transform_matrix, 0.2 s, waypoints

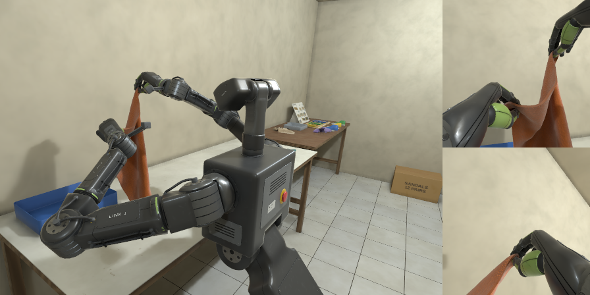R 587 -59 1349, 83 -9 -55, 55 -5 84, 0, tips 15 49 121, 21 59 126, 4 58 124, -12 53 122, -27 54 110. L 566 68 1194, 62 -64 -45, -70 -19 -69, 0, tips 13 -50 121, 22 -56 126, 3 -59 124, -12 -52 122, -27 -54 109. Base. Camera -318 694 1438, 53 -81 -27, -83 -56 5
right matrix: 0.103 0.546 0.831 0.587 0.995 -0.055 -0.087 -0.059 -0.002 0.836 -0.549 1.349; gripper: 0.000; thumb: 0.015 0.049 0.121; index: 0.021 0.059 0.126; middle: 0.004 0.058 0.124; ring: -0.012 0.053 0.122; little: -0.027 0.054 0.110
left matrix: -0.362 -0.696 0.620 0.566 -0.743 -0.187 -0.643 0.068 0.563 -0.694 -0.449 1.194; gripper: 0.000; thumb: 0.013 -0.050 0.121; index: 0.022 -0.056 0.126; middle: 0.003 -0.059 0.124; ring: -0.012 -0.052 0.122; little: -0.027 -0.054 0.109
base: 0.000 0.000 0.000

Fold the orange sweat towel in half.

right matrix: 0.068 0.557 0.828 0.582 0.998 -0.038 -0.056 -0.061 0.000 0.830 -0.558 1.345; thumb: 0.019 0.070 0.108; index: 0.020 0.039 0.117; middle: 0.005 0.050 0.121; ring: -0.013 0.053 0.122; little: -0.027 0.055 0.110
left matrix: -0.422 -0.676 0.605 0.563 -0.758 -0.103 -0.644 0.082 0.498 -0.730 -0.469 1.206; thumb: 0.019 -0.071 0.108; index: 0.020 -0.037 0.117; middle: 0.004 -0.052 0.121; ring: -0.013 -0.052 0.122
